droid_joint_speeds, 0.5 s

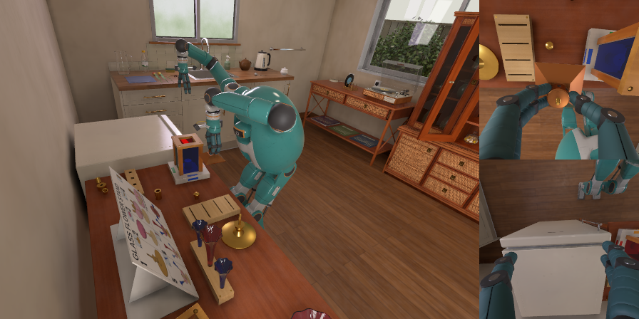R joints 101 119 -45 115 123 -111 -58, 323 -414 330, 0 0 -100, 0 100 0, 126, tips 0 -75 146, 12 74 147, -12 74 147. L joints 129 77 -84 122 -67 87 -21, 407 175 222, 0 -1 -100, -5 -100 1, 25, tips 0 22 145, 12 -19 146, -12 -21 146. Torso joints 406. Base. Camera 818 1030 737, -47 -72 -51, -86 51 8

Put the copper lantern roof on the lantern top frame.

[0.01, 0.00, 0.01, 0.00, 0.01, -0.01, 0.01, 0.00, 0.000, 0.000, 0.000, 0.000, 0.000, 0.000, 0.000, 0.000, 0.000, 0.22, -0.71, 0.05, -0.60, 0.12, 0.10, 0.15, 0.92, 0.000, 0.000, 0.000, 0.000, 0.000, 0.000, 0.000, 0.000, 0.000, -0.002, 0.000, 0.000, 0.000]
